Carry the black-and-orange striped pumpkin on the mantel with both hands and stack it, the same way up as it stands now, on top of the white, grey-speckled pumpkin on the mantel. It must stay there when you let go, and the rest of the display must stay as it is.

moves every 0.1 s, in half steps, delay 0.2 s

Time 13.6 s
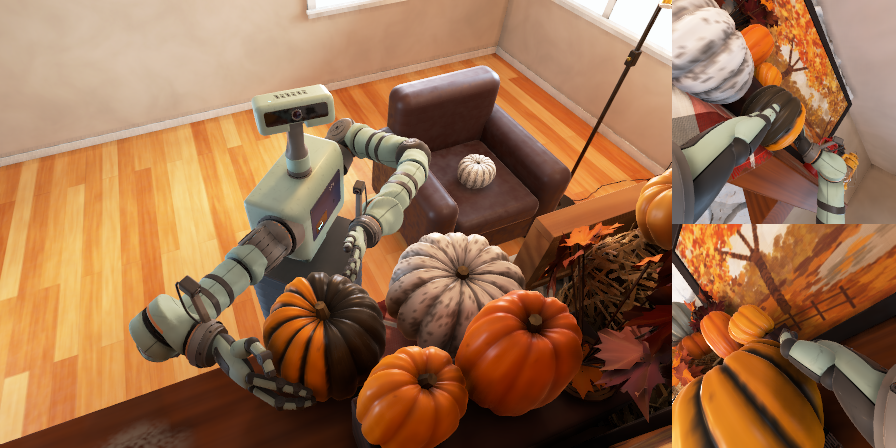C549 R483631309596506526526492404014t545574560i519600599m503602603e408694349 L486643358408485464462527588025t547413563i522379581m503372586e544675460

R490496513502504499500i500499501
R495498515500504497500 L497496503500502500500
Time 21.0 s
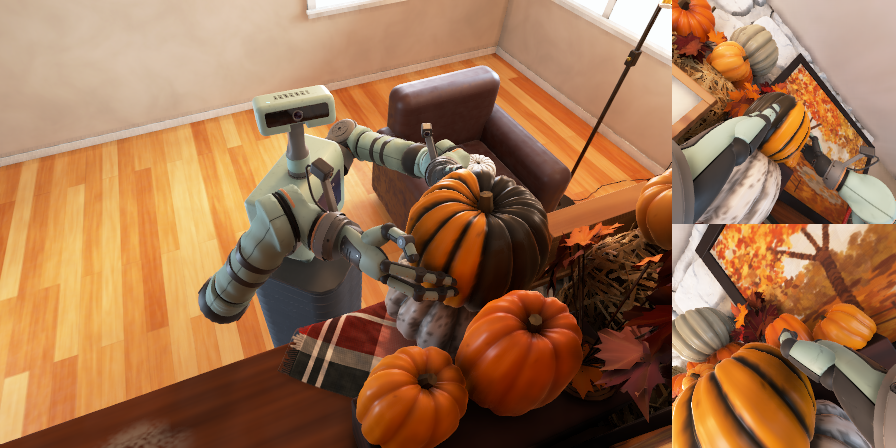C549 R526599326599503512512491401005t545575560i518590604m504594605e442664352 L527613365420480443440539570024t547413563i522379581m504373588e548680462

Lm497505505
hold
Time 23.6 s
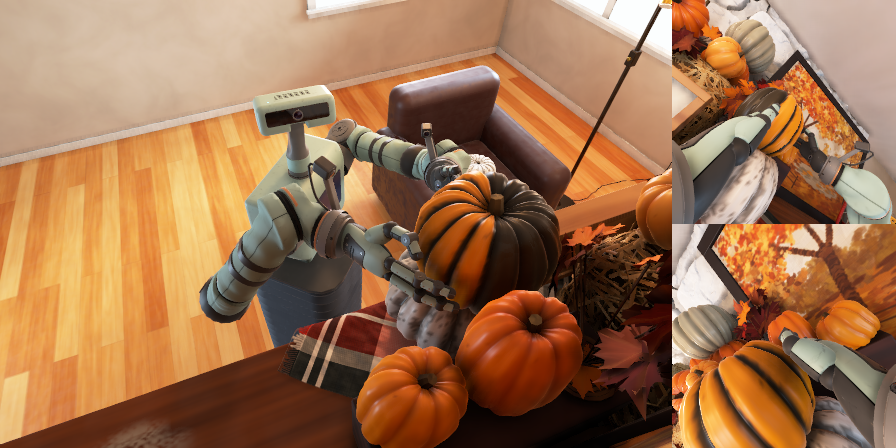C549 R527600328599503514514491401029t544575559i522614588m503620594e443664352 L526613365418481446443540572024t547413563i522379581m504374589e547680461

Lm500495494
R497496505
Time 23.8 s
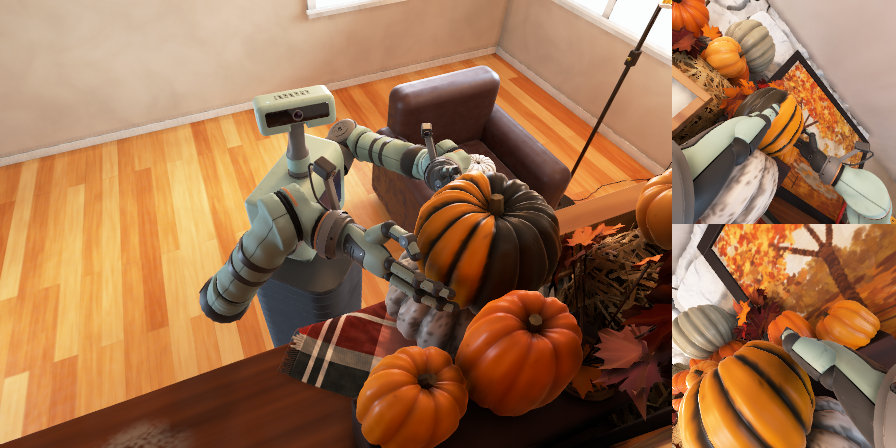C549 R527600327599503514514491401029t544575558i522614588m503620594e443664352 L526613365418481446443540572023t547413563i522379581m503376592e547680461

hold
hold
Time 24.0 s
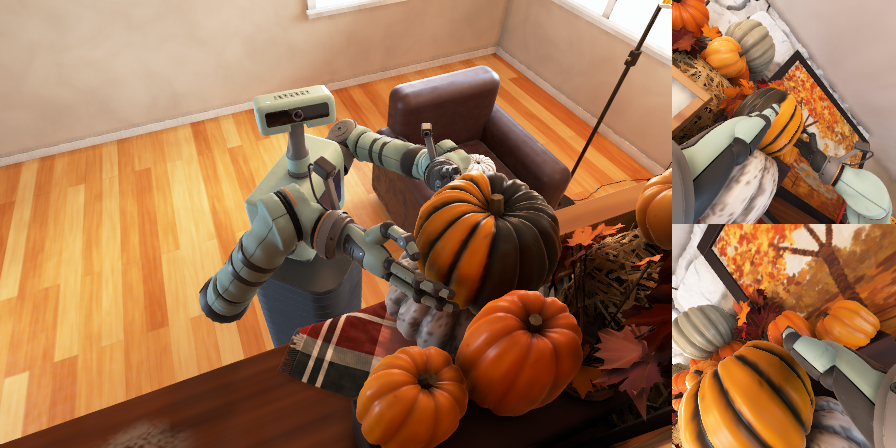C549 R527600327599503514514491401029t545576557i522614588m503620594e443664352 L526613365418481446443540572023t547413563i522379581m503375591e547680461

R494496502 L502498514
R489496499 L504500523m500501500
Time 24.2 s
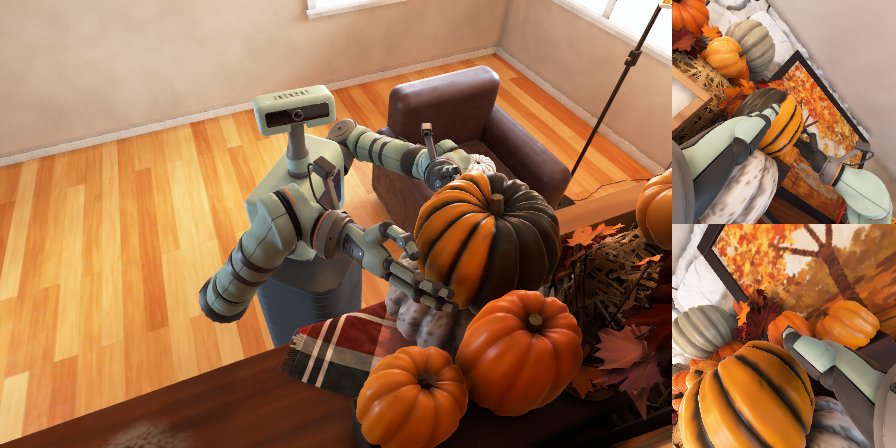C549 R526600328599503514514491401029t545576557i522614588m503620594e443664352 L526613365418481446443540572024t547413563i522379581m503374589e547680461

R484496500 L505504530m500497497
R479498503 L504502536
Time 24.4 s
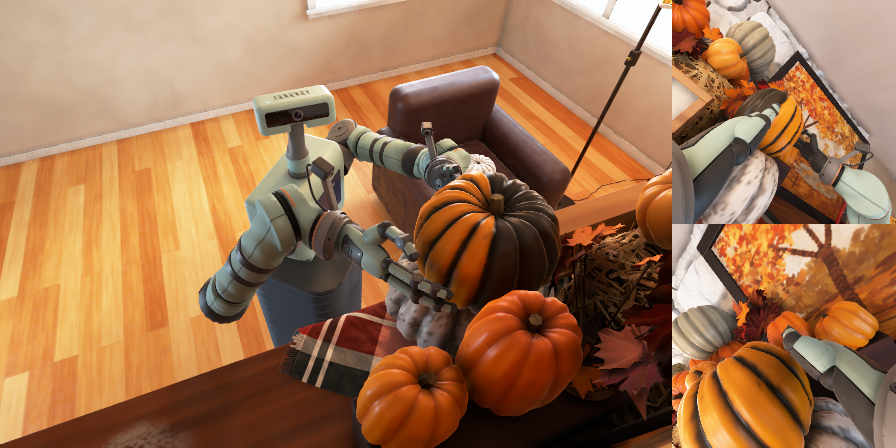C549 R526600327599503514514491401029t545576557i522614588m503620594e443664352 L526614366418481446443540572024t547413563i522379581m503374589e548680461

R470500507 L498502544
R457502511 L493504553m500500499
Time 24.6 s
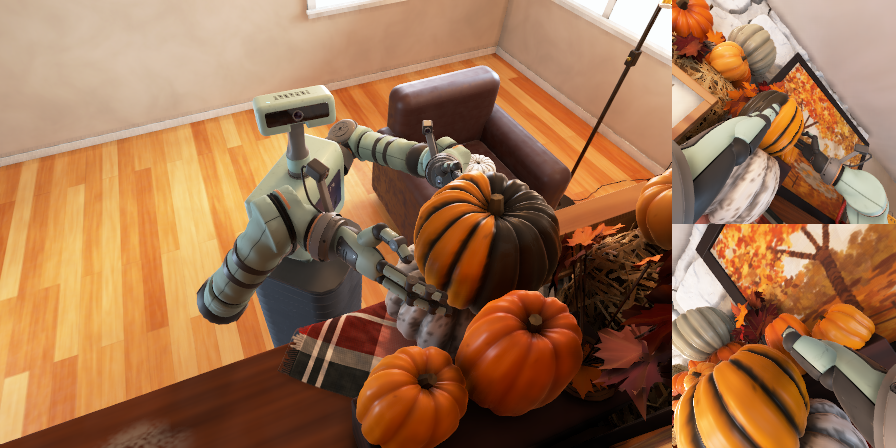C549 R524600326599503514514491401028t545576557i522614588m503620594e442665352 L527614369418481445443540572024t547413563i522379581m503374589e551681464

R442504521 L487506569m500500499e551478575
R430506528 L485508581e550472586
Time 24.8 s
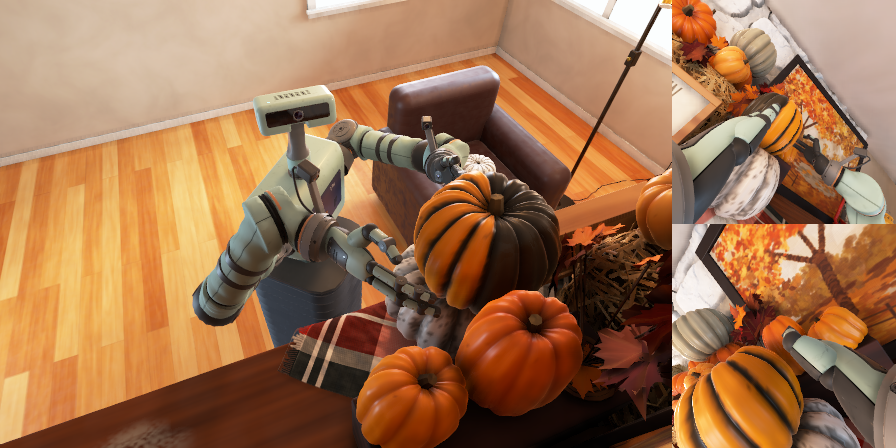C549 R521600327599503514514491401028t545576557i522614588m503620594e439666352 L527615373418481445443540572025t547413563i522379581m503372587e555681468

R422506532 L481510592m500501500e545498577
R419506535 L478512598m500497496
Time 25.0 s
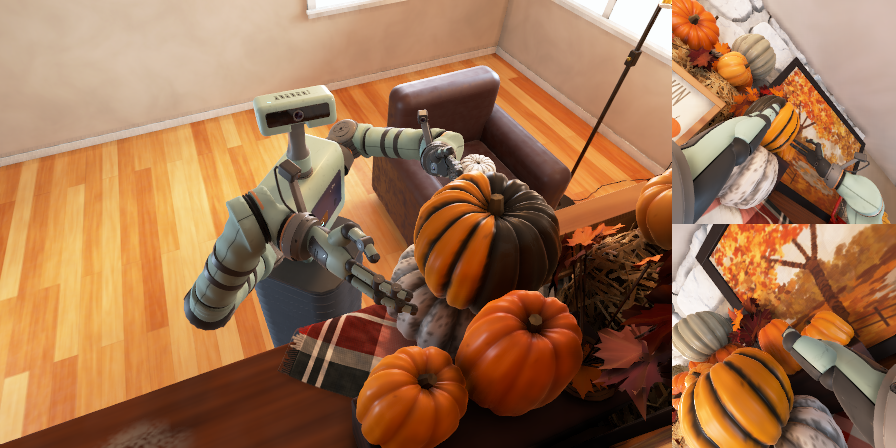C549 R514601329599503514514491401029t546576557i522614588m503620594e435668351 L526616380419481445443540572024t547413563i522379581m503374590e561679476

R424508531 L480510591
R433506526 L485508575
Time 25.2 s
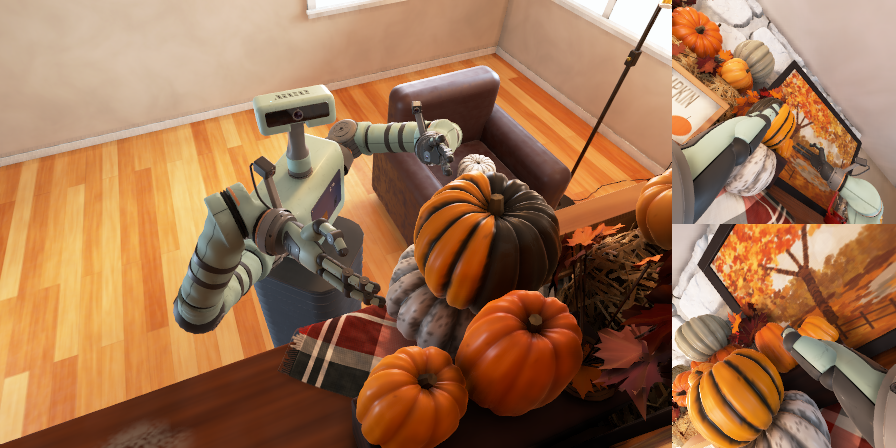C549 R505602332599503514514491401029t546576557i522614588m503620594e430670350 L525617391419481445443540572023t547413563i522379581m503376591e566678485

R446504520 L490506559
R460504515 L492502543
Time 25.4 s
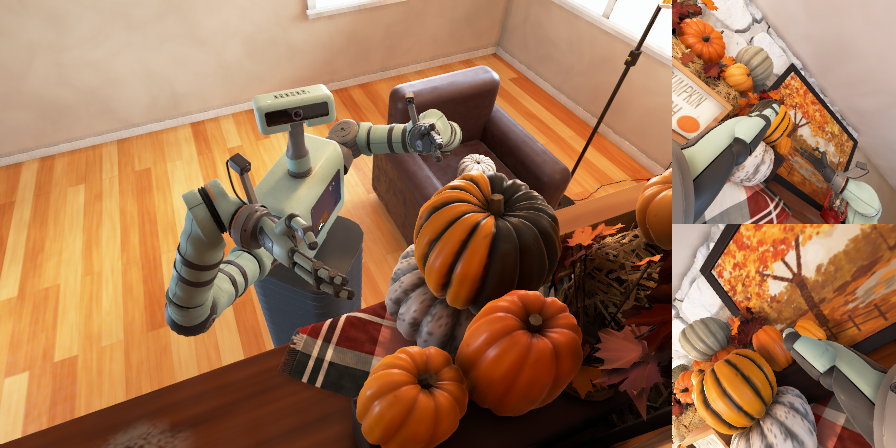C549 R497603335599503513514491401029t546576557i522614588m503620594e425673350 L523619400419481445443540572024t547413563i522379581m503374590e569683489

R479500513 L495500525
hold
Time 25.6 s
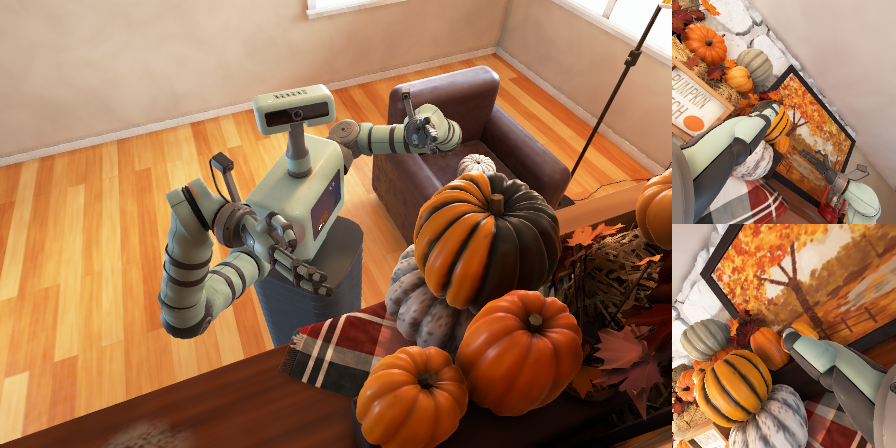C549 R491604336599503514514491401028t545576557i522614588m503620594e422675350 L522619405419481445443540572024t547413563i522379581m503374589e571686493

hold
R500496503
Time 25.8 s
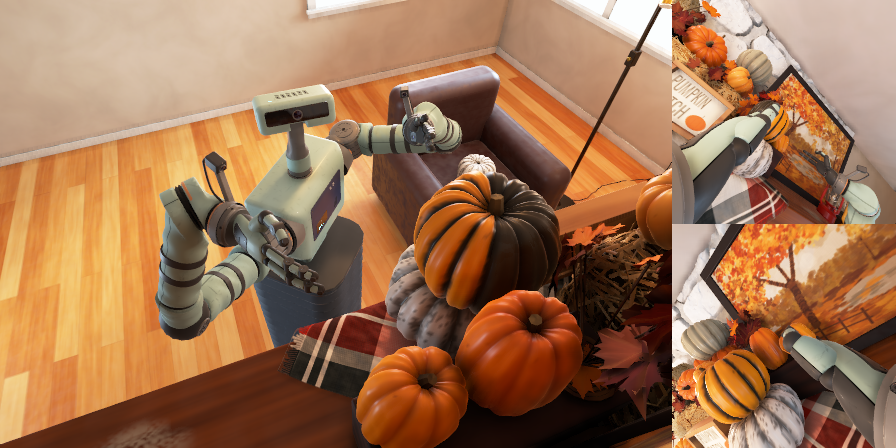C549 R490604337599503514514491401028t545576557i522614588m503620594e421676350 L521620407418481445443540572024t547413563i522379581m503374589e572687494

hold
hold
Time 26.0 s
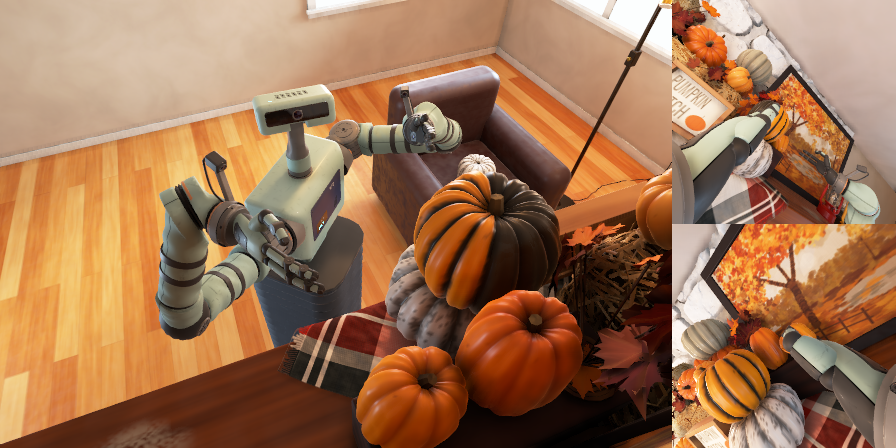C549 R490604337599503514514491401028t545576557i522614588m503620594e421676350 L522620407418481446443540572024t547413563i522379581m503374589e572687494

hold
hold
hold
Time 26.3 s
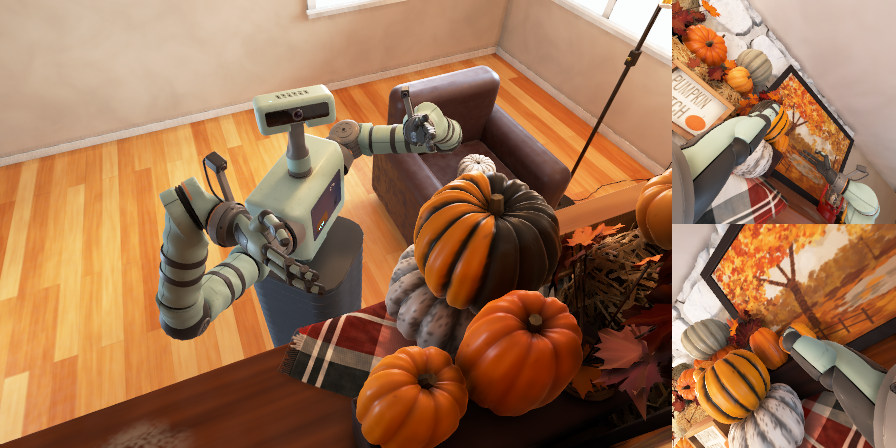C549 R490604337599503514514492401029t546576557i522614588m503620594e421676350 L522620407418481446443540572024t547413563i522379581m503374589e572687494

hold
hold
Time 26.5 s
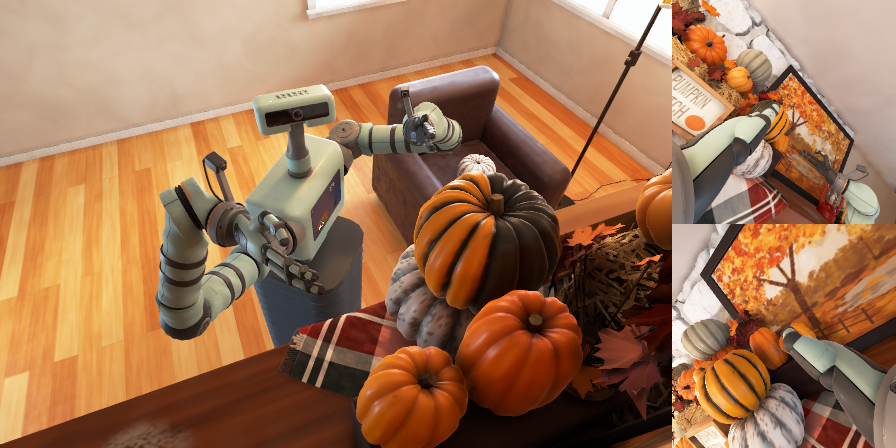C549 R490604337599503514514491401029t546576557i522614588m503620594e421676350 L521620407418481446443540572024t547413563i522379581m503374589e572687494

hold
hold
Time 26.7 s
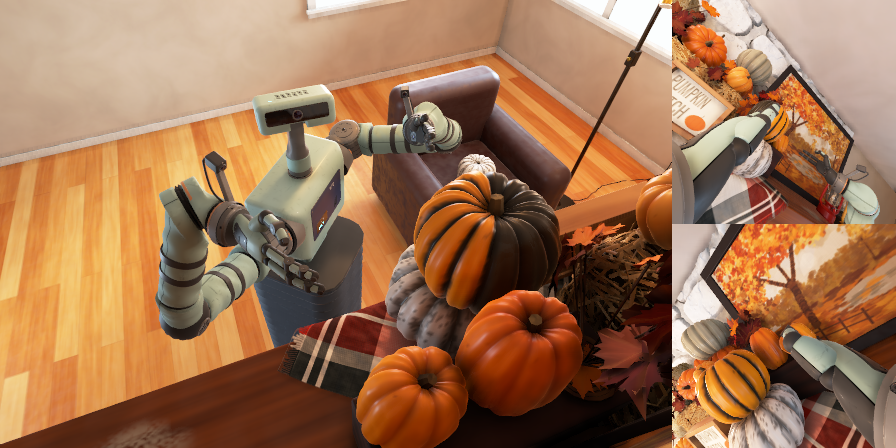C549 R490604337599503514514491401029t546576557i522614588m503620594e421676350 L521620407418481446443540572024t547413563i522379581m503374589e572687494

hold
hold
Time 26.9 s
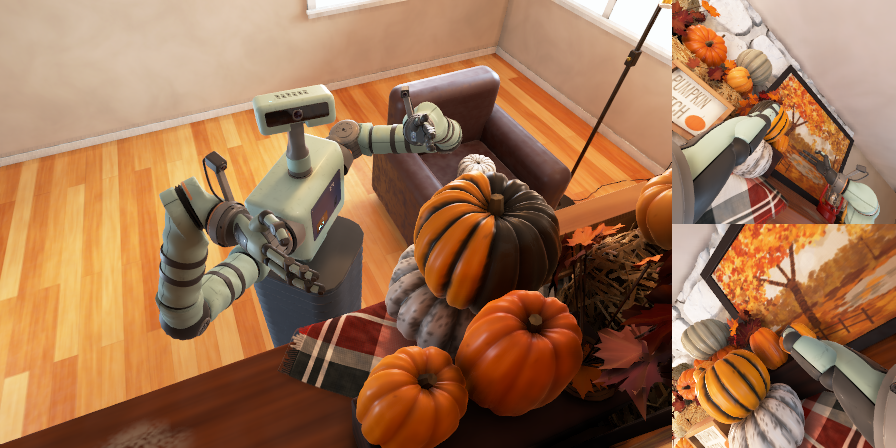C549 R490604337599503514514491401028t546576557i522614588m503620594e421676350 L522620407418481446443540572024t547413563i522379581m503374589e572687494

hold
hold
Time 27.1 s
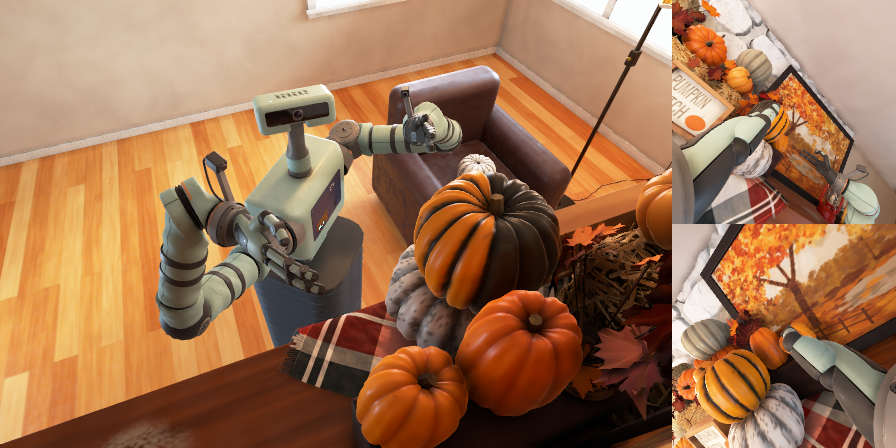C549 R490604337599503514514491401028t545576557i522614588m503620594e421676350 L522620407418481446443540572024t547413563i522379581m503374589e572687494

done
